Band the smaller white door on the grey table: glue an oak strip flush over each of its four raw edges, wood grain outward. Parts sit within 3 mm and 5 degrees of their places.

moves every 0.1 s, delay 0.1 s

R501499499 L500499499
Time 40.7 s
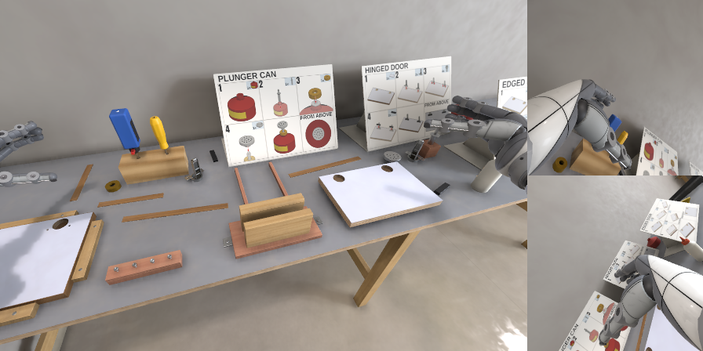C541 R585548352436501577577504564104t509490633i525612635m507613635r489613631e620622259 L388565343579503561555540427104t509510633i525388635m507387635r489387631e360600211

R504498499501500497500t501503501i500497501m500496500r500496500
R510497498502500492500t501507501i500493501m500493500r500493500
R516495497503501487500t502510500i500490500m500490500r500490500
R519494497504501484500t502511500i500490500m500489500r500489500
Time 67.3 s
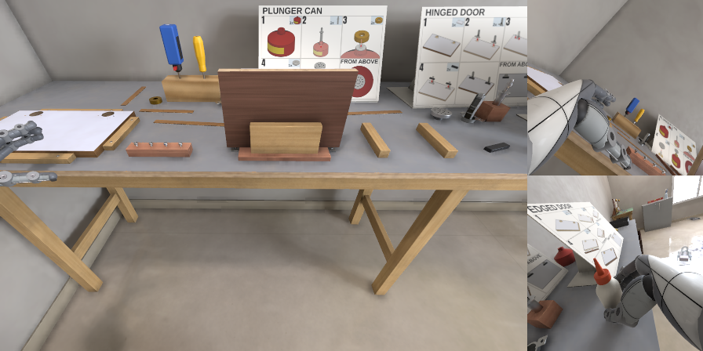C541 R676568366512564576599500485037t514522634i525575635m506576635r489571631e653550247 L388564343579503561555540427104t509510633i525388635m507387635r489387631e360600211

R499474496t502525493i498486496r500496499
R498466492t502525493m500490497
R498467490t502526493i498485496
R498472492t502529492i499484495m500489496r500496499
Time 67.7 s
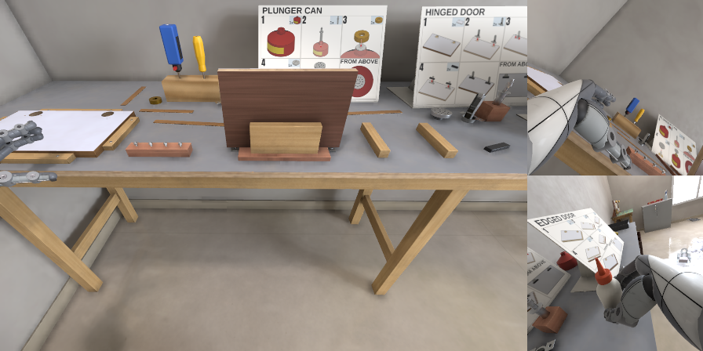C541 R676559365512564576599500484037t514522634i525575635m507576636r489569631e653546246 L388564343579503561555540427104t509510633i525388635m507387635r489387631e360600211

R499482495t503532491i498482495
R499491497t503532491
Rt503532490i498483495r500497499
Rt503532490
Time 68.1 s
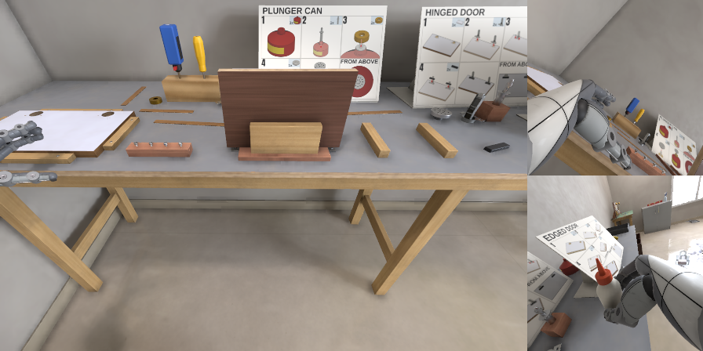C541 R676551362512564576599500485037t514522634i525574635m507576635r489569631e653543245 L388564343579503561555540427104t509510633i525388635m507387635r489387631e360600211

R500499499t503532491
R494493500503500502500t503532491 Lt500497501i500503501m500503500r500504500
R482483501507499505500t503532491 Lt501493501i500507501m500507500r500507500
R473475502510498508500t503532490 Lt502490500i500510500m500510500r500510500
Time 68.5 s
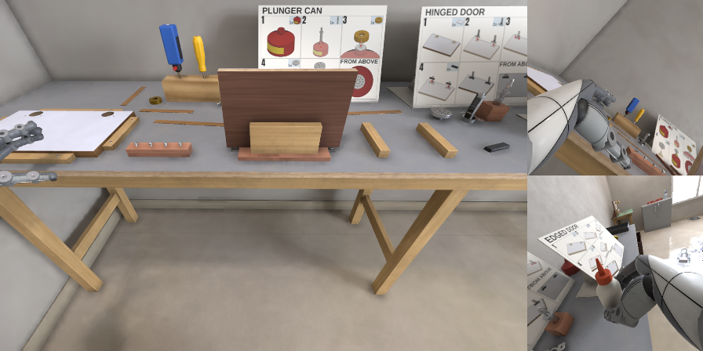C541 R675550363511563577599501485037t514522634i525574635m507576635r489569631e653543245 L388564343579503561555540427104t509510633i525388635m507388635r489388631e360600211

R469471503512497511500t503532490e500504503 Lt502489500i500510500m500511500r500510500
R469473504513497513500t503532490e500506504 Lt501491499i500509499m500511500r500511500
R472480504512497514500t503532491 Lt501491500i500509500m500511500r500511500
R473484503511496515500t503532491r500496499 Lt502491500i500510500m500511500r500511500
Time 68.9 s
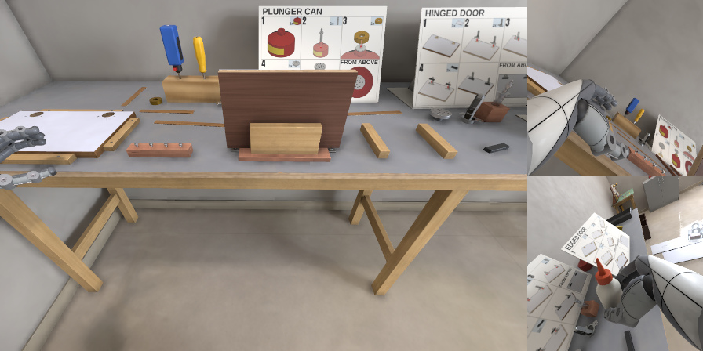C541 R660538365498548588597522491037t514522634i525574635m507576635r489569631e653544246 L388565343579503561555540427077t511496634i525402635m506402635r489402631e360600211

R475488502510496516500t502532491 Lt502490500i500511500m500511500r500511500
R475490501510496516500t502532491 Lt502489500i500511500m500511500r500511500
R474491502510496516500t502532490r500497499 Lt502489500i500511500m500511500r500511500
R474492502509497516500t502532490 Lt501491500i500505500m500505500r500505500
